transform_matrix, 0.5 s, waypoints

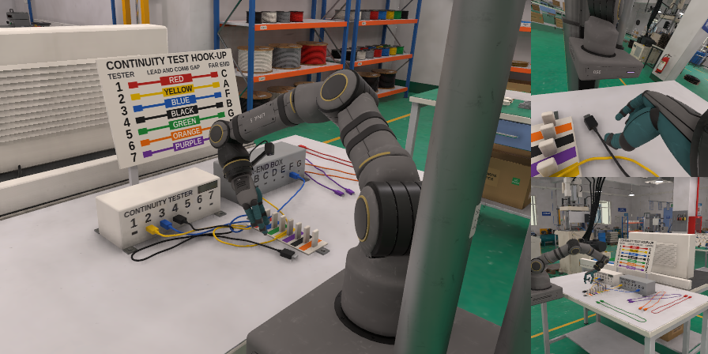R 394 -89 63, -36 -29 -89, -63 78 0, 16, tips 12 19 104, 12 60 106, 5 36 62. Base. Camera -200 564 525, 63 -68 -37, -73 -68 3
matrix: -0.692 -0.627 -0.358 0.394 -0.555 0.779 -0.292 -0.089 0.462 -0.003 -0.887 0.063; gripper: 0.016; thumb: 0.012 0.019 0.104; index: 0.012 0.060 0.106; middle: 0.005 0.036 0.062
base: 0.000 0.000 0.000

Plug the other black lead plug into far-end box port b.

matrix: -0.879 -0.216 -0.424 0.363 -0.196 0.976 -0.090 -0.105 0.434 0.004 -0.901 0.062
